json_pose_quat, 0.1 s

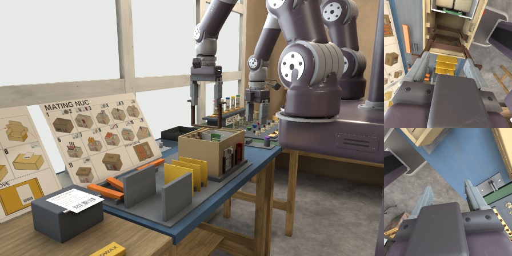R 370 -235 156, 0 0 -100, 90 -43 0, 70. L 436 29 249, 0 1 -100, -100 -8 0, 78. Base. Camera -121 855 379, 58 -78 -21, -80 -60 -1
{"right": {"position": [0.370, -0.235, 0.156], "rotation": [0.001, -0.846, -0.533, 0.002], "gripper": 0.070}, "left": {"position": [0.436, 0.029, 0.249], "rotation": [0.002, -0.735, 0.678, 0.004], "gripper": 0.078}, "base": [0.000, 0.000, 0.000]}

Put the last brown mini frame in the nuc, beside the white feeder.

{"left": {"position": [0.442, -0.015, 0.219], "rotation": [-0.002, -0.735, 0.679, 0.000], "gripper": 0.086}, "base": [0.000, 0.000, -0.001]}
